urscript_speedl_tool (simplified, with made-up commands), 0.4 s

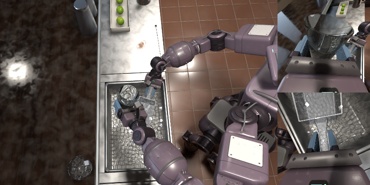R 54 1189 438, -24 70 -68, -95 -4 30, 27. L -60 909 291, -42 29 86, 87 40 29, 79. Camera 2058, -1 94 35, 100 1 0

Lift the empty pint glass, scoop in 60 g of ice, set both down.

right: speedl(in_tool([-0.018, 0.004, -0.099, 0.06, 0.62, 0.07]), a=5)
right: rq_move(255)
left: speedl(in_tool([0.000, 0.000, 0.000, 0.00, 0.00, 0.00]), a=5)
left: rq_move(67)
